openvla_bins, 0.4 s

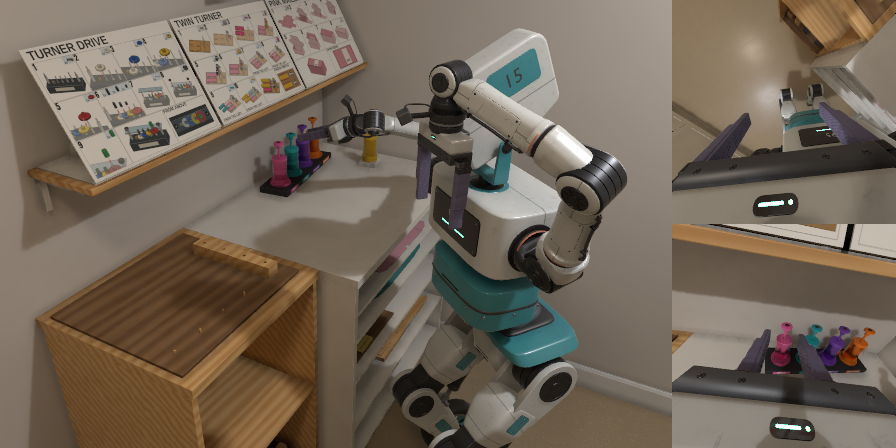R -95 -291 1880, -81 6 59, 51 -41 75, 50. L 205 -34 1157, 0 88 48, -34 -45 82, 128. Base. Camera 876, 0 -88 -48

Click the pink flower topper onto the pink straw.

done
